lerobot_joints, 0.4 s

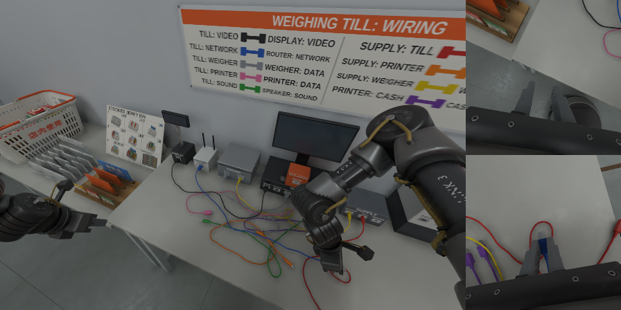R joints 93 17 -138 127 -74 -7 128, 315 -323 58, -18 -46 -87, -93 36 0, 14. L joints 107 81 -123 134 -56 -25 -55, 409 424 150, 41 -7 -91, -17 -99 0, 30. Torso joints 778. Base. Head 0 42. Camera 134 0 680, 74 0 -67, 0 -100 0
{"right_j1.pos": 92.5, "right_j2.pos": 17.5, "right_j3.pos": -137.9, "right_j4.pos": 127.4, "right_j5.pos": -73.8, "right_j6.pos": -7.3, "right_j7.pos": 127.6, "right_grip.pos": 12, "left_j1.pos": 106.9, "left_j2.pos": 80.7, "left_j3.pos": -123.5, "left_j4.pos": 134.1, "left_j5.pos": -55.8, "left_j6.pos": -25.3, "left_j7.pos": -54.6, "left_grip.pos": 27, "t1.pos": 777.8, "forward.pos": 0.0, "left.pos": 0.0, "turn_left.pos": 0.0, "pan.pos": 0.0, "tilt.pos": 42.2}

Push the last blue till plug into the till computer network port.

{"right_j1.pos": 107.0, "right_j2.pos": 20.6, "right_j3.pos": -139.1, "right_j4.pos": 136.8, "right_j5.pos": -76.3, "right_j6.pos": -6.8, "right_j7.pos": 111.6, "right_grip.pos": 0, "left_j1.pos": 106.8, "left_j2.pos": 80.6, "left_j3.pos": -123.5, "left_j4.pos": 134.1, "left_j5.pos": -55.7, "left_j6.pos": -25.5, "left_j7.pos": -54.5, "left_grip.pos": 27, "t1.pos": 778.4, "forward.pos": 0.0, "left.pos": 0.0, "turn_left.pos": 0.0, "pan.pos": 0.0, "tilt.pos": 42.2}
